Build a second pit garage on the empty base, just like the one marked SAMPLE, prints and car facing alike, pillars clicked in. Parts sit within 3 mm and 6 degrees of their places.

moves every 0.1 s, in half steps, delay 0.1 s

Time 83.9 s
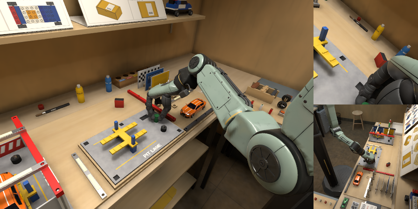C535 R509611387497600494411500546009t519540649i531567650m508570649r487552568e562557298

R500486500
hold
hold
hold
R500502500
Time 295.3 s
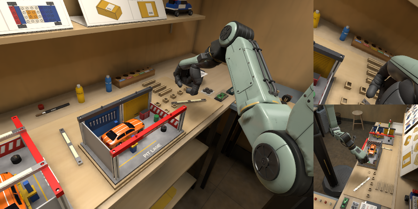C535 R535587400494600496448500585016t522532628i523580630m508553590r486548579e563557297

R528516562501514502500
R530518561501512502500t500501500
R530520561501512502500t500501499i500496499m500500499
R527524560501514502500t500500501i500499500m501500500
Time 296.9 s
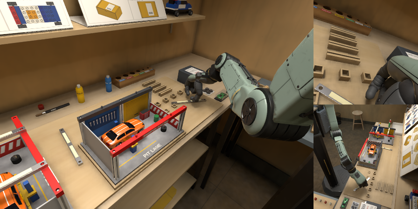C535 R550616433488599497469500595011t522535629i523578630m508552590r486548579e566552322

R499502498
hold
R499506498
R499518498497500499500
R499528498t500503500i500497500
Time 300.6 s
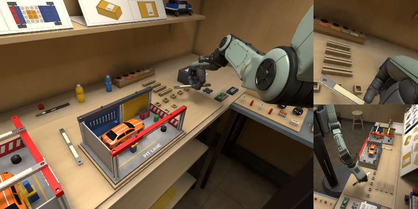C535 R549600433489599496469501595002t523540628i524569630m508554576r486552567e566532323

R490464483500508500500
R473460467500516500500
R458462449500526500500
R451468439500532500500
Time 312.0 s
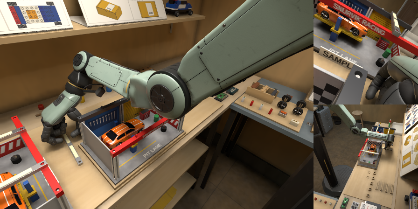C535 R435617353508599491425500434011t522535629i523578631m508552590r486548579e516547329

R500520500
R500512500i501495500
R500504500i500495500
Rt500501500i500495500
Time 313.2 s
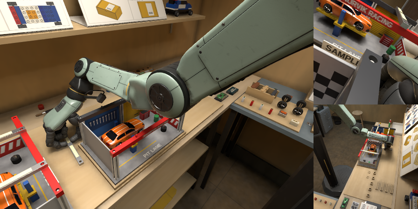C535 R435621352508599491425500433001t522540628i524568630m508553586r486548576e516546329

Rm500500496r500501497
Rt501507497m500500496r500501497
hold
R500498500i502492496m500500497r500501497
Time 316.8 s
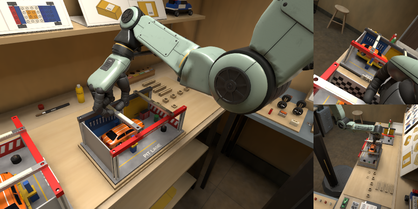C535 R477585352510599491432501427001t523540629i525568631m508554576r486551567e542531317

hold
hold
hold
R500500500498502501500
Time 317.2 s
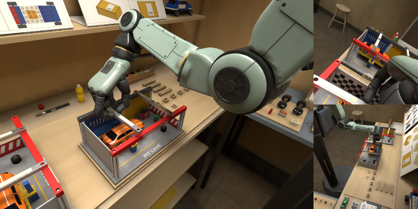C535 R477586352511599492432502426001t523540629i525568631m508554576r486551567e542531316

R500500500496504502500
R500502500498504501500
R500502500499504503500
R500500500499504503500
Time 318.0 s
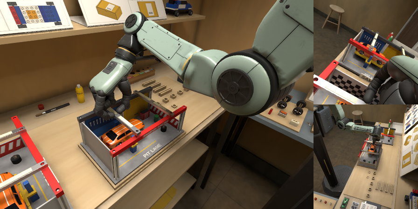C535 R477586352508599489429498430001t523540629i525568631m508554576r486551567e543532316

R500500500500500500500
hold
R500500500502498499500
R501500502502496499500
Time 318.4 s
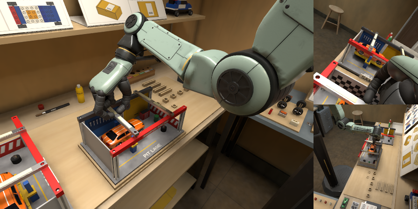C535 R477586352508599489429498430001t523540629i525568631m508554576r486551567e544532316

R501498502502496499500
R498498501502496499500
hold
R500500500
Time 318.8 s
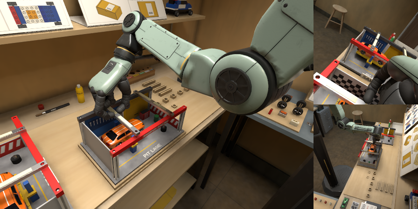C535 R477586352509599491431499428001t523540629i525568631m508554576r486551567e543532316

hold
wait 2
R499500498500498500500
R499502498500496500500
R499504498
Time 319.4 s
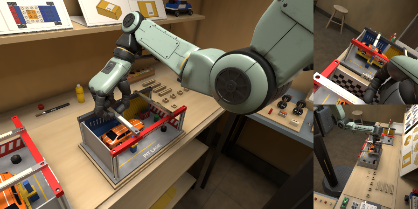C535 R477586352509599491432499427001t523540629i525568631m508554576r486551567e543532316

R500504500
R500506500
R500508500
R502508499
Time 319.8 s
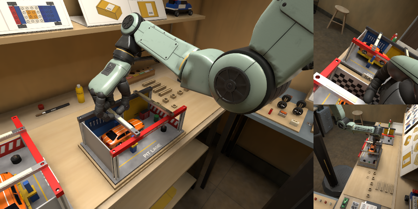C535 R477588352509599491432499426001t523540629i525568631m508554576r486551567e542531317

R502508499
R500508500
R500508500
hold
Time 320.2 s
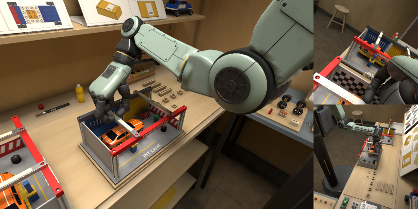C535 R477589352509599491432499426001t523540629i525568631m508554576r486551567e542531317

hold
Rt501504499i500496498
Rt500500499i500499500
R500500500t500499500i500501500
Rt500499500
Rt500499500i500502500
Rt500498500
Rt500494501i499506500m500500501r500500501
Rt500493500i499508499m500499506r500498506
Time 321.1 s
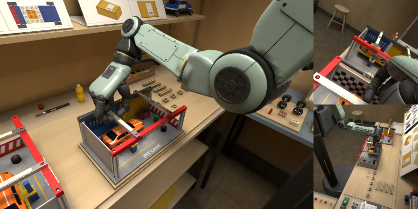C535 R477590352509599491432499426004t523539628i525570631m508554576r486551567e542531317

R500496500t499500500i499503500m500498509r500499506
R502482499t499499500i499503500m500498509r500499506
R506466495501500502500t499497500i499505500m500500507r500499506
R523458482506500508500t500492501i499509500m500501505r500499505
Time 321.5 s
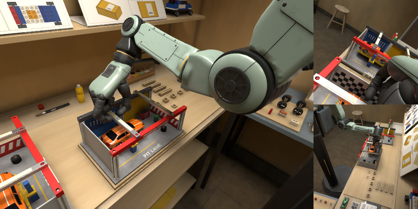C535 R477589352509599491432499426010t523534629i524576631m508552583r486550573e543532317

R540456472512498516500t500490501i499510500r500499504
R551456462514498520500t498489505i498510502
R556454460515500522500t497489510i497510507
R560452458515500522500t495492510i497509509
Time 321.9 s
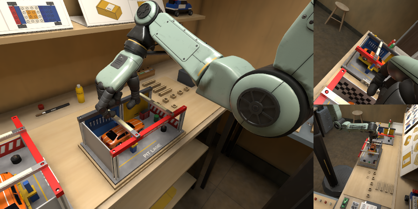C535 R484578347498600499433498426027t522524631i522587631m508553589r486548579e552535306

R563450456516500523500t499496505
R561452455516500523500t498500501
R555458458515500522500
R546470467512500516500t500500499
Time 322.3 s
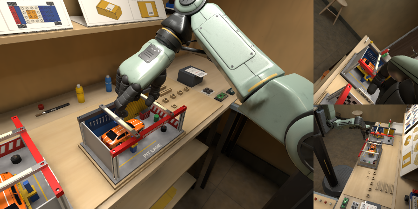C535 R495568339482598510433495426039t519516640i520596640m508553589r486548579e566537287

R533484477510500511500t502499499
R516494488505500506500
R505498497t501500500
hold
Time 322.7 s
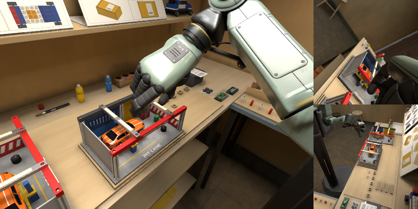C535 R503562333470594519434494426039t519517639i520596640m508553589r486548579e571536274

hold
hold
hold
hold
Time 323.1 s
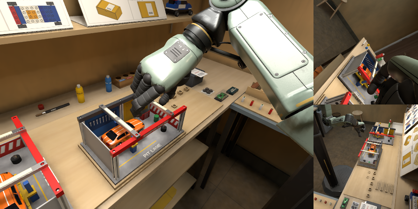C535 R504562333470594519434494426038t520517639i520596640m508553589r486548579e571536274

hold
R500500500
hold
hold
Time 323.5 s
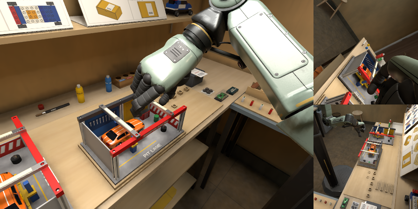C535 R504562333470594519434494426038t520517639i520596640m508553589r486548579e571536274

hold
hold
hold
hold
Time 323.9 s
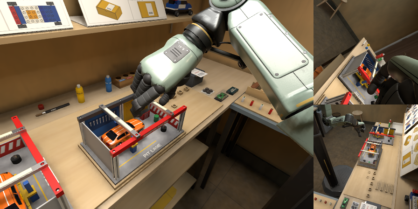C535 R504562333470594519434494426038t520517639i520596640m508553589r486548579e571536274

done
